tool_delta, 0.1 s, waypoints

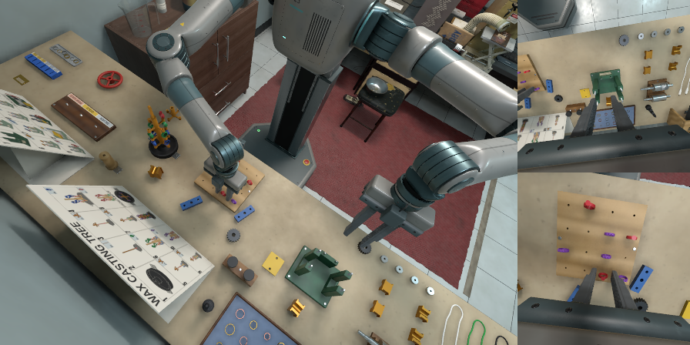R -19 812 339, -2 100 -3, 81 0 -58, 35. L 311 576 146, -15 97 -21, 81 0 -58, 35. Base. Camera 1696, 11 88 46, 99 -12 0

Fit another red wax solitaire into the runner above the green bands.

R500500500500500500465 L500500500501499501500 B501500500
